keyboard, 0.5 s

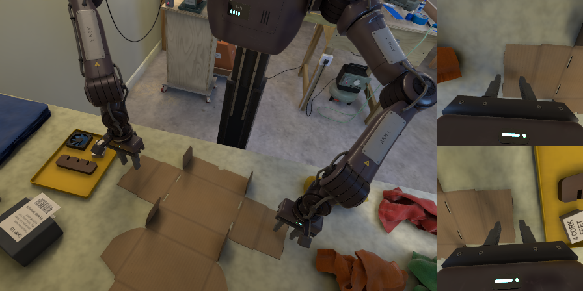R -206 708 531, 9 100 -4, -92 10 39, 40. L 281 707 324, -9 100 4, -92 -10 39, 40. Base. Camera 741, 9 74 67, 99 -12 0

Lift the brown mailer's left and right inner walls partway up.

R> f1 s1
